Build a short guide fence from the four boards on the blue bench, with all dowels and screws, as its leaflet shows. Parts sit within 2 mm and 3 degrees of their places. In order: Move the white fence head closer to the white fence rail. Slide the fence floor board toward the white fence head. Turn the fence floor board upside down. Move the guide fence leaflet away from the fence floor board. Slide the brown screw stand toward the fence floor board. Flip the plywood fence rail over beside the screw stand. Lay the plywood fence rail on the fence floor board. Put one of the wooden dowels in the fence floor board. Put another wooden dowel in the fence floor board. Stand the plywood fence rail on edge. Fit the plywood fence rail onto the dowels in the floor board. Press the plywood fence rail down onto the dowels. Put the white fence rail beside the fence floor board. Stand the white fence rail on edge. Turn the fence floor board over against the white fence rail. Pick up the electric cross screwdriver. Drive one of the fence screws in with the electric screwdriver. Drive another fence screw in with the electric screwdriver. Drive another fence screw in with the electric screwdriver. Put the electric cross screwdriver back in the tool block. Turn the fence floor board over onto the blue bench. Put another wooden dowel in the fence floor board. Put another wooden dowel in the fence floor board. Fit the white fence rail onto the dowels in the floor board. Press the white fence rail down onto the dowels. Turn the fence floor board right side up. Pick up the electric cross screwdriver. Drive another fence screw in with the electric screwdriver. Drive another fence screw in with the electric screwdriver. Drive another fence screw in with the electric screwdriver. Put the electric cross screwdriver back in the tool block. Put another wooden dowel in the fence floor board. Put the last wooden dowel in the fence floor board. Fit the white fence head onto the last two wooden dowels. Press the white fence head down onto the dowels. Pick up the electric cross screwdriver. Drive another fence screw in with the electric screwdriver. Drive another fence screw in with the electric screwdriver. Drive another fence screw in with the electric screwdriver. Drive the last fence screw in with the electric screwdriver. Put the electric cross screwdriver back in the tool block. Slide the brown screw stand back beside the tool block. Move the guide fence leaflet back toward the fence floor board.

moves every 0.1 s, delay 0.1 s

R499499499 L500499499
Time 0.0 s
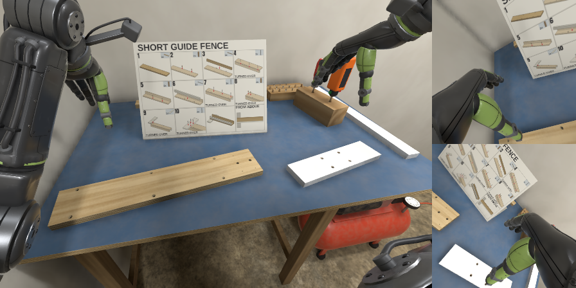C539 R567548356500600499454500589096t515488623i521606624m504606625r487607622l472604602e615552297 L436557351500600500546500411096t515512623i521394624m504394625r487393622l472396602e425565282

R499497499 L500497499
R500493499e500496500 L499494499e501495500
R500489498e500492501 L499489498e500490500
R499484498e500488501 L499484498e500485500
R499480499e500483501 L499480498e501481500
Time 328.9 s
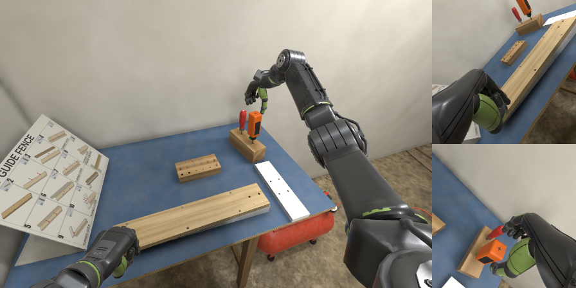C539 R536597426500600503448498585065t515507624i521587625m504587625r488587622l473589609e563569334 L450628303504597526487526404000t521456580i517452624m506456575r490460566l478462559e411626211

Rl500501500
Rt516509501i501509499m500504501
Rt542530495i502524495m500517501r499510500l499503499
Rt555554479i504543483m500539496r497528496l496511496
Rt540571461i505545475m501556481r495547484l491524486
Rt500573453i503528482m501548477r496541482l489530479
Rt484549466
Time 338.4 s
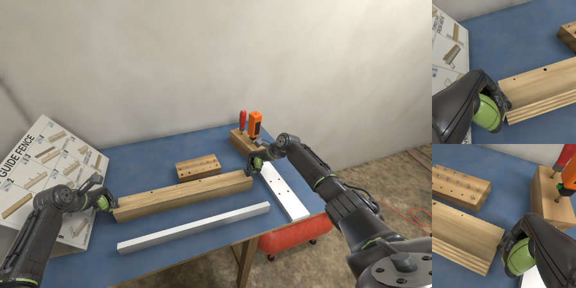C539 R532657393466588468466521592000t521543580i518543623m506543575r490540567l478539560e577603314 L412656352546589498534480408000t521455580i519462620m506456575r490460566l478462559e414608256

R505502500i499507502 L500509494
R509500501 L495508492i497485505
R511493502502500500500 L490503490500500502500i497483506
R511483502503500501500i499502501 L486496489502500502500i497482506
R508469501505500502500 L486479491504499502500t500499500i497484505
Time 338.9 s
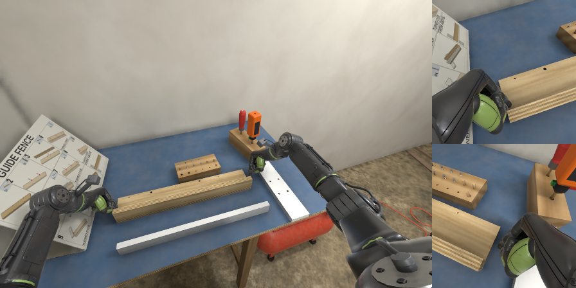C539 R535657394467589468466520592000t521544580i518547624m506543575r490540567l478539560e577602314 L410655350547588497533480408000t521457580i518458622m506456575r490460566l478462559e412608255

R506460499506500502500i500501500 L491464494506499502500i499491502
R505471498505500501500 L496470496505500502500i501505499
R502489498 L500488496i501506499
R500498499i500499500
R499499499i500498500 L499500500500500500500i501505499
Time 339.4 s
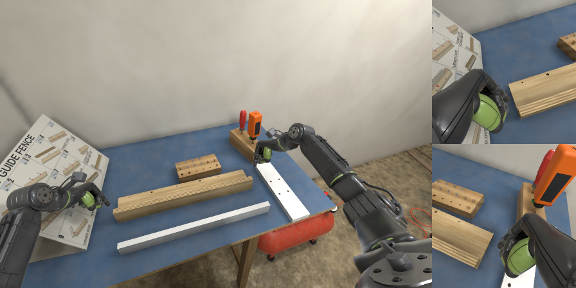C539 R539644395465590475466512593000t521544580i517548624m506543575r490540567l478539560e585600312 L407644348544590504534487407000t521456580i517447626m506456575r490460566l478462559e408610249

Ri500499500
Ri500501500 L500499498i500503499
Rt500500507i499510503
Rt498492529i498523504
Rt495468543i496544503
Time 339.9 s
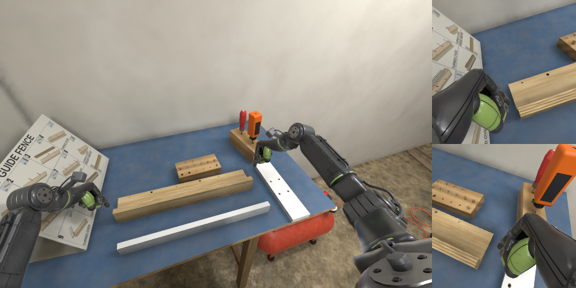C539 R539644394464590475466512593000t521544581i517548624m506543575r490540567l478539560e585600311 L407645348544590504534487407000t521456580i517453624m506456575r490460566l478462559e408610249

Rt495449535i499550497l501500500
Rt496454517
Rt498471501
Rt499488498i500509497
hold
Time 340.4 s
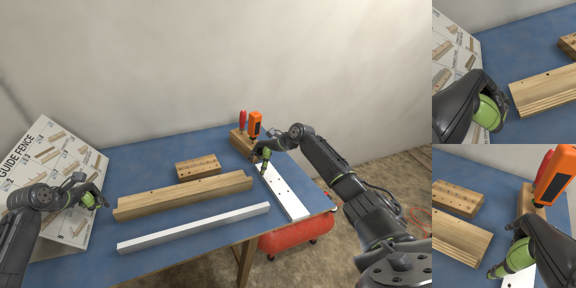C539 R539644394464590475466512593064t515493624i515599626m506543575r490540567l479539560e585600311 L407645348544590504534487407000t521456580i517453624m506456575r490460566l478462559e408609249

hold
R495487499t500506501i500496500
R487476499500499500500t500513501i500490500
R473475499502497498500t500515500i500491500
R460483499505494496500t500513495
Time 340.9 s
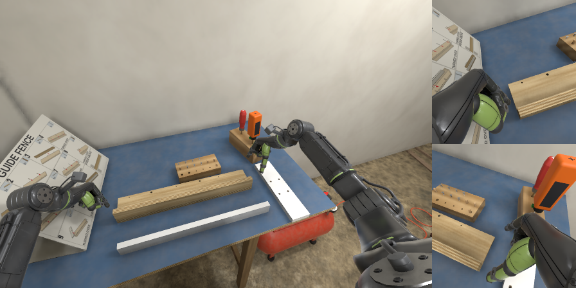C539 R536640394464590475465512593060t515494624i515595627m506543575r490540567l479539560e585599312 L407645348544590504534487407000t521456580i517453624m506456575r490460566l478462559e408610249

R451490500506492494500t500511489i500493489
R448495500507491494500t501512484i500490485
R447498500507490494500t501510487i501490483
R448498500508490493500t501513492i501491490
R449498500508491493500t501510497i502490496
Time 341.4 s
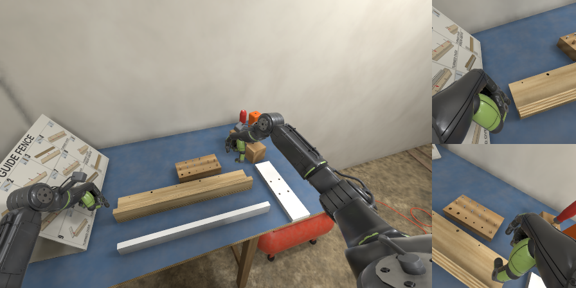C539 R511636395477595480452507588032t516515610i516580612m506543575r490540567l479539560e572599319 L407645348544590504534487407000t521456580i517453624m506456575r490460566l478462559e409609249

R449498499507491494500t501512499i501490499
R448498499507491494500t500506499i500497499m500500499r500500499
R448498500508491494500t501510496i502489495m500500497r500500498l500500498
R448498500508491494500t500501500i500495500m500501500r500500499l501500500
R450500499507491494500t500497500i500497501m500500501
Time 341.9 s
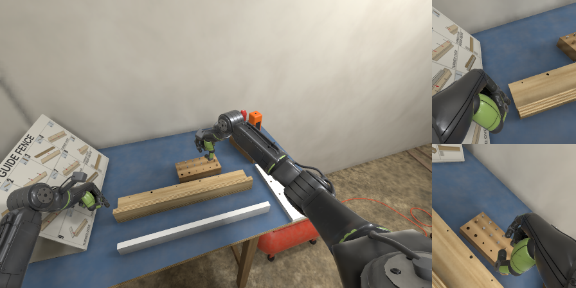C539 R484635396491599491438502579012t517529606i517568606m506543574r490540566l479539559e552598324 L407645348544590504534487407000t521456580i517453624m506456575r490460566l478462559e409610249

R455510499506493495500t500497502i500500503r500500501l500500501
R463521499505495496500t500501499i500496499m499500500
R476525499503497498500t502516493i503484492m500500497r500501498l500501498
R488522499t501505498i501495498m500500499r500500499l501500500
R497513500t500498502i499504502m500500501r500500501l500500501
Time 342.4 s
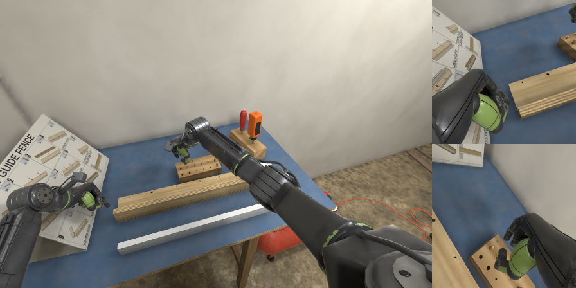C539 R463643396500600499429501570004t518532605i518559606m506543573r490540566l478539559e533595325 L407645348544590504534487407000t521456580i517453624m506456575r490460566l478462559e409610249

R501504499
Rr500500501
hold
hold
hold
hold
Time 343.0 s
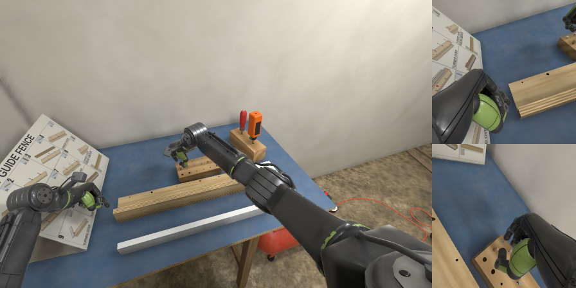C539 R462647396500600500429500571008t518531606i518563608m506543574r490540566l478539560e531595324 L407645348544590504534487407000t521456580i517453624m506456575r490460566l478462559e409610249

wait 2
R502504499
R502510499
R502511498
R501509498
R501508499
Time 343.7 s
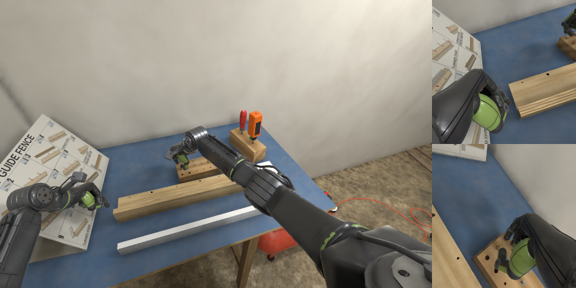C539 R462650396500600500429500571008t518531606i518563608m506543574r490540566l478539560e530596324 L407645348544590504534487407000t521456580i517453624m506456575r490460566l478462559e409610249

R501507499
R501506498
R501506498
hold
hold
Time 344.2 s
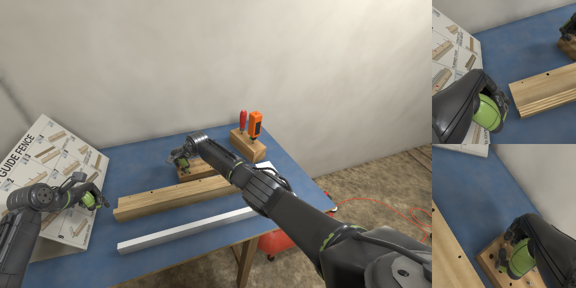C539 R462655396500600500429500571008t518531606i518563608m506543574r490540566l478539560e529597323 L407645348544590504534487407000t521456580i517453624m506456575r490460566l478462559e409610249

R500498498
Rt500505500i501495500
hold
hold
Rt500502500i500495500
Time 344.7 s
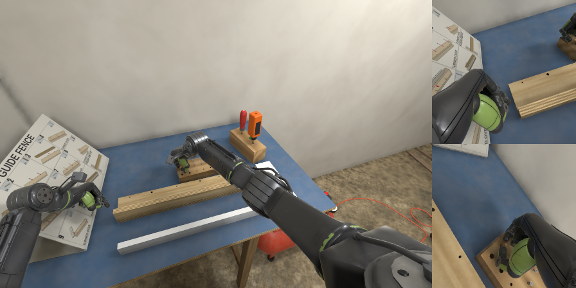C539 R462655396500600500429500571002t518535607i519559608m506543574r490540566l478539560e529597323 L407645348544590504534487407000t521456580i517453624m506456575r490460566l478462559e409610249

Ri500495500
Rt500498500i500495500
Rt500498499i500500499
Rt500502498i500498498m500500499r500500498l501500498
Rt501504498i501497498m500500497r500500497
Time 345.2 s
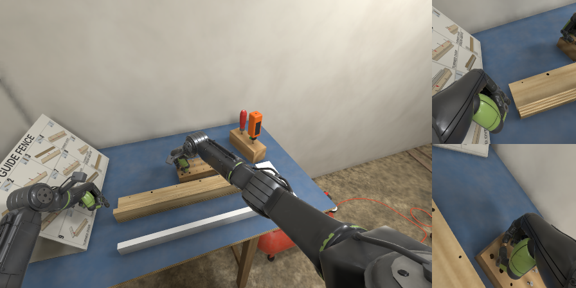C539 R462655396500600500429500571000t517534607i519555608m506543574r490540566l478539560e529597323 L407645348544590504534487407000t521456580i517453624m506456575r490460566l478462559e409610249

Rt501505498i501496498l501501497
Rm500500497r500500497l501500497
Ri500496499m500500497r500500497
Rt500504499m500500497r500500497l500500498
Rm500500497r500500497l500500498
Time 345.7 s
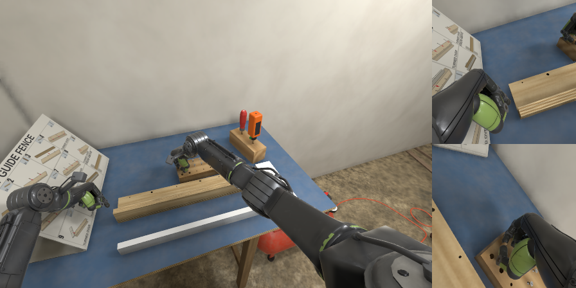C539 R462655396500600500429500571000t518536605i519555607m506543570r490540562l479539556e529597323 L407645348544590504534487407000t521456580i517453624m506456575r490460566l478462559e409610249

Ri501496498m500500497l500500498
Rm500500497r500501497l500501498
hold
R501494499m500500497r500501498l500501498
R501488498
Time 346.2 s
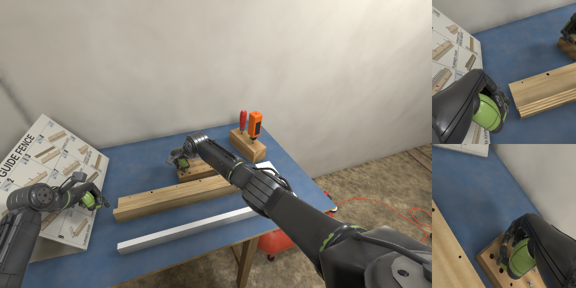C539 R462655396500600500429500571000t518536606i519554608m506543566r490541558l479540553e529597323 L407645348544590504534487407000t521456580i517453624m506456575r490460566l478462559e409610249

R501483498m500501498r499501498l500501498
R501479498
R501467499
R499458497500499500500m500501499r500502499
R491470489500496500500e502491505
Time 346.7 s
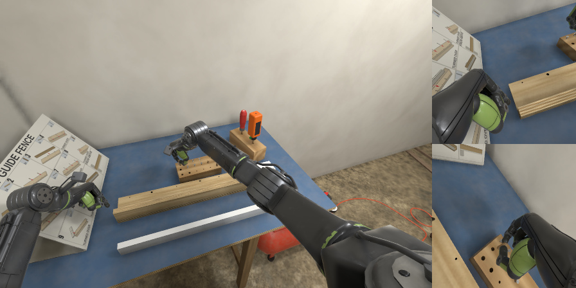C539 R462643396500600500429500571000t518536606i519554608m506544563r490542556l478541551e532596324 L407645348544590504534487407000t521456580i517453624m506456575r490460566l478462559e409610249

R482488480500492500500
R473498471500488500500
R467499465500486500500
R465499463500485500500
R466502464499485500500
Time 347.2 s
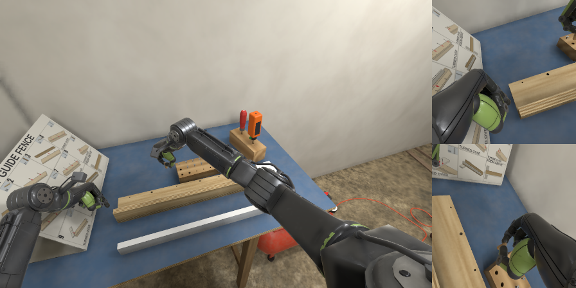C539 R449638383500600500417500556000t517536606i519554608m506545562r490543556l478542551e530595324 L407645348544590504534487407000t521456580i517453624m506456575r490460566l478462559e409610249

R473517470499489500500
R481531479500494500500
R489533487
R495525493
R499513497
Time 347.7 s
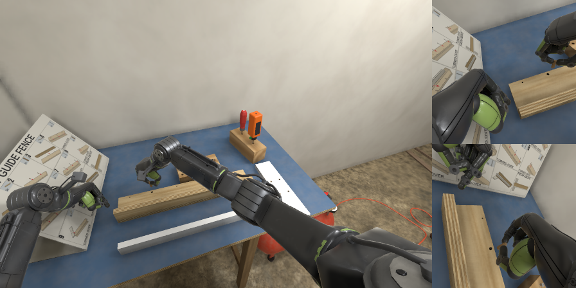C539 R438650371500600500410500544000t517536606i519554608m506545562r490543556l478542551e523599319 L407645348544590504534487407000t521456580i517453624m506456575r490460566l478462559e409610249

R500504498
hold
hold
R502503499499499503500
R502508499498500505500
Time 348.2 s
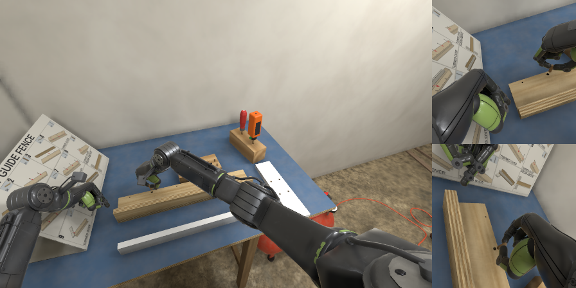C539 R437652371499600500410500544000t517536606i519554608m506545562r490543556l478542551e522600318 L407645348544590504534487407000t521456580i517453624m506456575r490460566l478462559e409610249

R502508499
R500505498500500501500
R500503498
R501502499
R501501499
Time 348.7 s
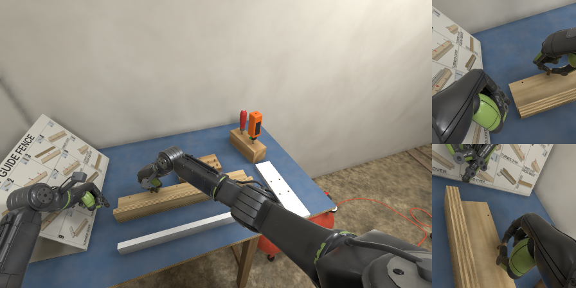C539 R437656370496600498410497543000t517536606i519554608m506545562r490543556l478542551e522602317 L407645348544590504534487407000t521456580i517453624m506456575r490460566l478462559e409610249

hold
hold
Rt502512494i502489493m500499502r500499502l501500502
Rt504522486i505480485m500499503
R501502499t506530476i507474475m500500502
R501504499i507473475r500501500l500500499
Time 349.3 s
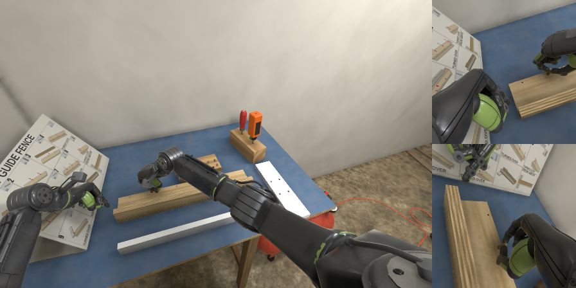C539 R437657371495600498410497543000t517536606i519554607m506544564r490542557l479541552e522602317 L407645348544590504534487407000t521456580i517453624m506456575r490460566l478462559e409610249

R501506499t506531475m500501499r500501499
R501508499i508472474
R501509499m500500499r500500499 L500499500
R501511499
R501513499
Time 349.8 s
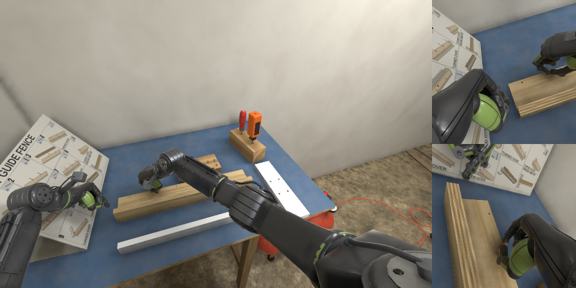C539 R437658371495600498410496543000t517537606i519555607m506545564r490543557l478541551e521602317 L407644348544590504534487407000t521456580i517453624m506456575r490460566l478462559e408610250

R501513499
R501513499
Rt505530476i507472476m500500499
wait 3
R500507499
R500503499
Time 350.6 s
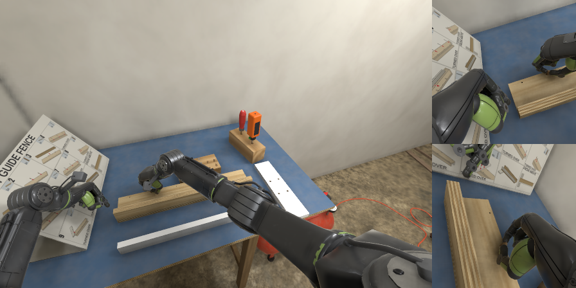C539 R437659372494600499410496543000t517537605i519555607m506545562r490543556l478541551e520602318 L406644349544590504534487407000t521456580i517453624m506456575r490460566l478462559e408609251

R500500499
R500497499
R500496498t505530475i507472474
hold
hold
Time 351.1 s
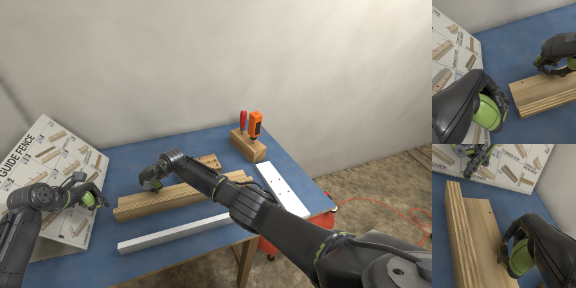C539 R438659371496600498410497544000t517538606i519555608m506545562r490543556l478541551e521603316 L407645348544590504534487407000t521456580i517453624m506456575r490460566l478462559e409609249

hold
hold
R500499499
R500502499
R500504499
R500507499
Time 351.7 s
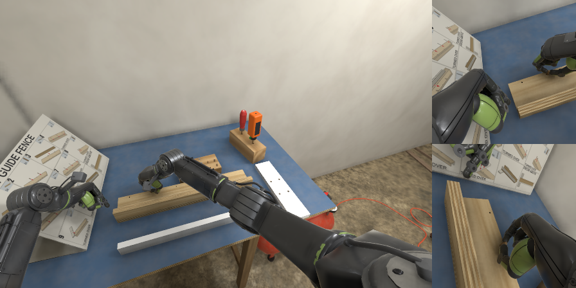C539 R437659371495600498410496544000t517538606i519556608m506545562r490543556l478541551e521603317 L407644348544590504534487407000t521456580i517453624m506456575r490460566l478462559e409610249

R500509499
R501511499
R501512499
hold
hold
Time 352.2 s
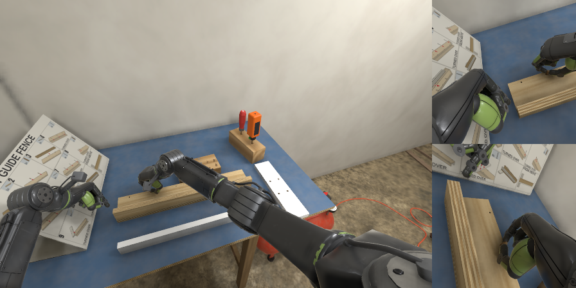C539 R437659372494600499410495543000t517538605i519556607m506545562r490543556l478541551e520602317 L406644349544590504534487407000t521456580i517453624m506456575r490460566l478462559e408609251

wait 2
R500507499
R500503499
R500500499
R500496498
R501496498
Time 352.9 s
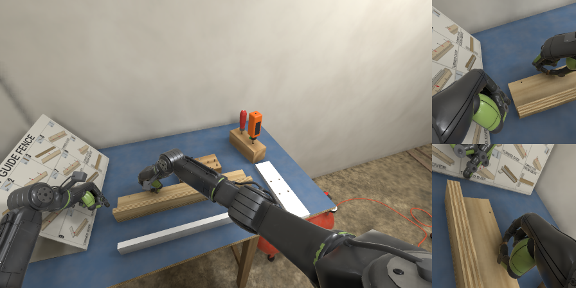C539 R437659371495600498410496543000t517539606i519556608m506545562r490543556l478541551e521602316 L407645348544590504534487407000t521456580i517453624m506456575r490460566l478462559e409609250

hold
hold
R501498498
R501500498t504523482i506475481
Rt501509495i502490495
Rt500499500i500501500
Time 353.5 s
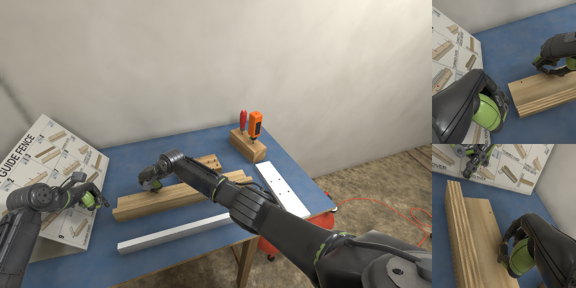C539 R437659371495600498410496544000t517539606i519556608m506545562r490543556l478541551e521603316 L407645348544590504534487407000t521456580i517453624m506456575r490460566l478462559e409610249

Rt500497500i500503500
Rt500495500i499506500
R501500499t501490501i499509499m500499505r500499502l500500503
Rt501493500i499506499m500499506r500498507l500499503
Rt500496500i499502500m500501507r500498506l501498506
R501497499m500500506r500499503l500499503
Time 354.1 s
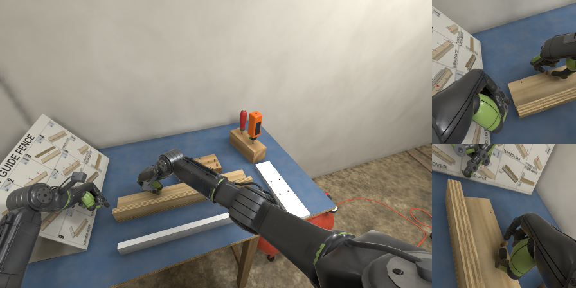C539 R437659370496600498410497543010t518530607i518565608m506544566r490542559l478541553e521603316 L407645348544590504534487407000t521456580i517453624m506456575r490460566l478462559e409610249

R501490499t500501500m500500505r500500502l500500503
R501483499m500500502r500500502l500500502
R501476499m500500502
R502470499r500500502
R502463499r500500502l500500501e505489510
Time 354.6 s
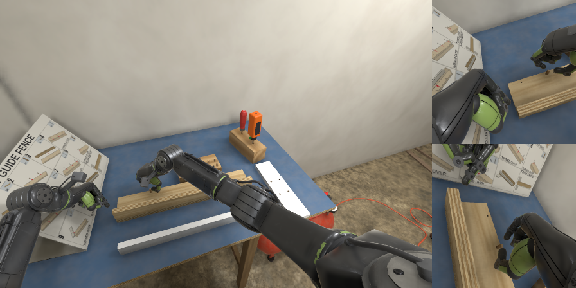C539 R437653370496600498410497543009t518530606i517564608m506544572r490541564l478540558e523602317 L407645348544590504534487407000t521456580i517453624m506456575r490460566l478462559e409610249

R501461498m500500501e504487511
R501473499
hold
Rl501499501
hold
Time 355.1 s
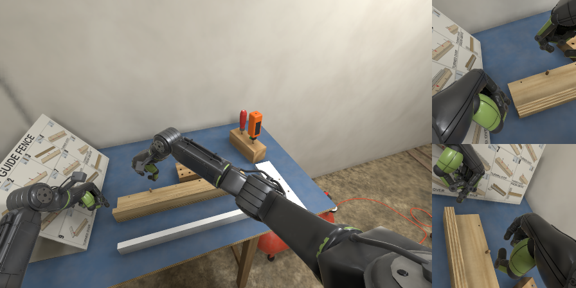C539 R437639371496600498410497543009t518531606i517564608m506544574r490541566l478540559e525598321 L407644348544590504534487407000t521456580i517453624m506456575r490460566l478462559e409610249

R502498499
R510491503
R521486509500501500500
R533489515500504500500
R542496519500506499500
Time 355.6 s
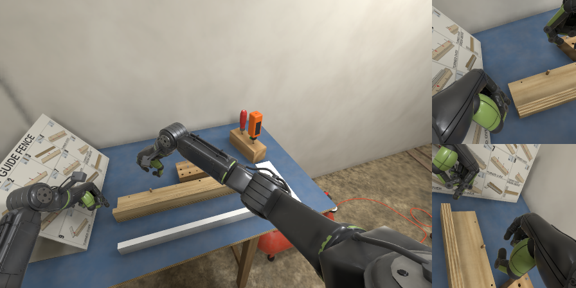C539 R443635374496600498411497545009t518531606i517564608m506544574r490541566l479539560e529598322 L407644348544590504534487407000t521456580i517453624m506456575r490460566l478462559e409610249

R546499522500507499500
R546499522500508499500
R545499521500508499500
R545498521500507499500
R546499521500507499500
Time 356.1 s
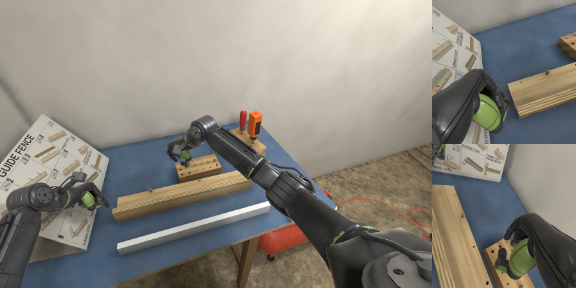C539 R467635386497600499418498557009t518531606i517564608m506544574r490541566l479539560e544599324 L407644348544590504534487407000t521456580i517453624m506456575r490460566l478462559e409610249

R546499522501507498500
R545499522501507498500
R544501521500507499500
R540510518500506499500
R533521515500505499500
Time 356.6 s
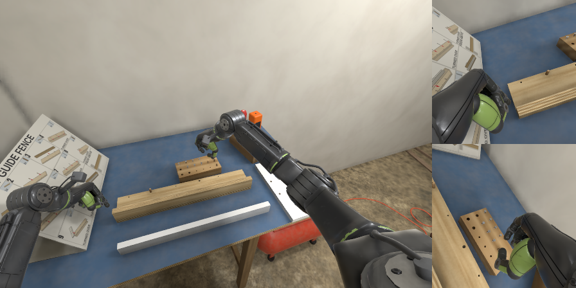C539 R491636398499600500426500567009t518531606i517564608m506544574r490541566l479539560e556597325 L407644348544590504534487407000t521456580i517453624m506456575r490460566l478462559e409610249

R521525510
R511522505
R504513500
hold
hold
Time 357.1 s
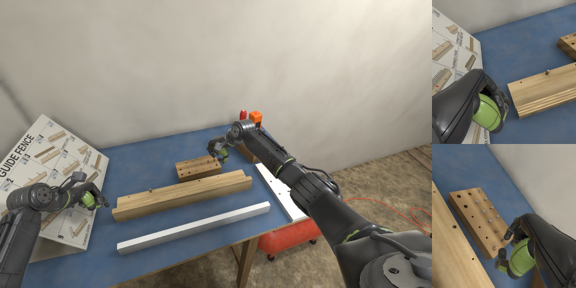C539 R500647402500600499428500569009t518531606i517564608m506544574r490541566l479539560e558599323 L407644348544590504534487407000t521456580i517453624m506456575r490460566l478462559e409610249

hold
hold
hold
R499498499
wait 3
R499504498
R500509499
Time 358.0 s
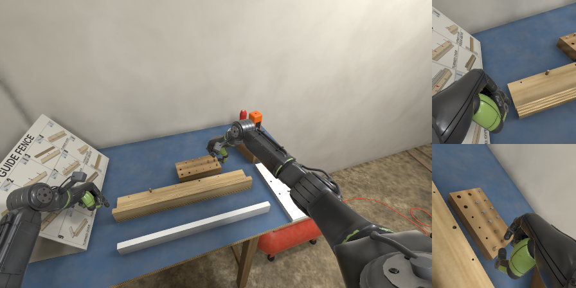C539 R500647403500600500428500569009t518531606i517564608m506544574r490541566l479539560e558599323 L407644348544590504534487407000t521456580i517453624m506456575r490460566l478462559e409610249

R500511499
R500510499
R500508498
R501507498
R500506498
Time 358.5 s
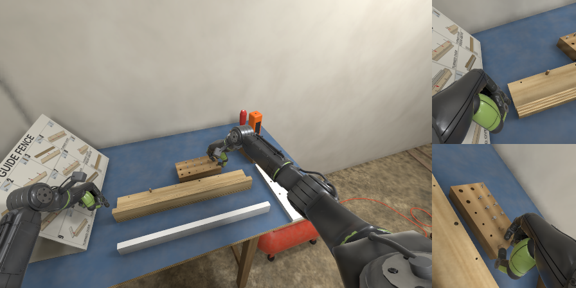C539 R500653403500600500428500569009t518531606i517564608m506544574r490541566l479539560e556600322 L407644348544590504534487407000t521456580i517453624m506456575r490460566l478462559e409610249

R500506499
R500503499
hold
hold
Rt500505500i501494500
hold
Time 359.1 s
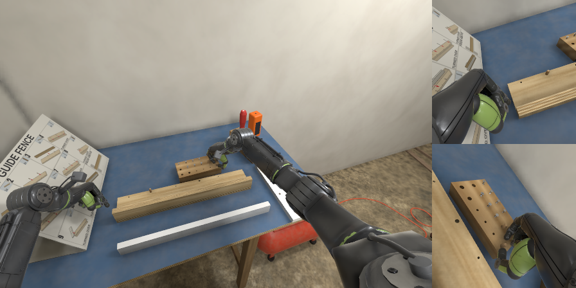C539 R500655403500600500428500569009t518531606i517564608m506544574r490541566l479539560e556601322 L407644348544590504534487407000t521456580i517453624m506456575r490460566l478462559e409610249

hold
Ri501494500
Ri501494500
Rt500501500
Rt500499499i500499499
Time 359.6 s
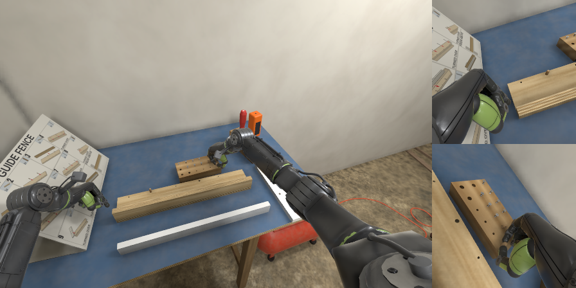C539 R500655403500600500428500569000t518535607i519556609m506544574r490541566l479539560e556601322 L407644348544590504534487407000t521456580i517453624m506456575r490460566l478462559e409610249

Rt500502497i500498497m500500498r500500498l500501498
Rt500503497i500497497m500500497r500500497l501500497
hold
Rt501504499i501496499m500500497r500500497l501500497
Rm500500497r500500497
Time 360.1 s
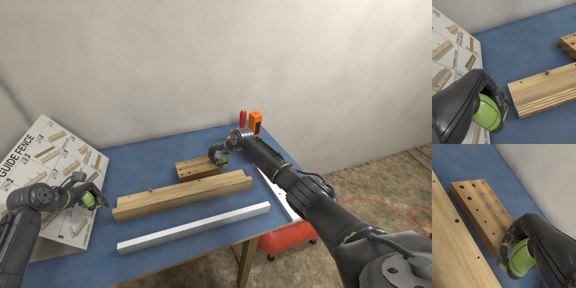C539 R500655403500600500428500569000t517535605i519554607m506544571r490541564l479539557e556601322 L407644348544590504534487407000t521456580i517453624m506456575r490460566l478462559e409610249

Rm500500497l500500498
Rt500504499i500496498m500500497r500500497l500500498
hold
R500496498m500500497r499500497l500501498
R500491498
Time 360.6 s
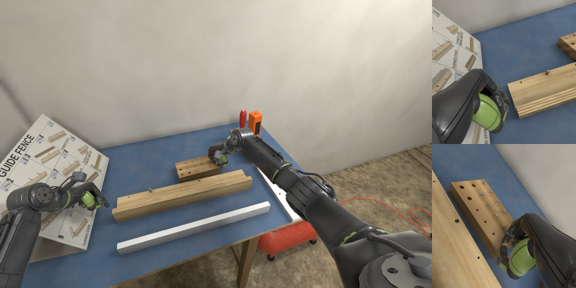C539 R500655403500600500428500569000t517536606i519554608m507544567r491540560l479539554e556601322 L407644348544590504534487407000t521456580i517453624m506456575r490460566l478462559e409610249

R500486498m500500497r500501498l500501498
R500482499
R500475499
R500462498t501504498m500501499r499501499l500501499
R498461496500498500500e506486507
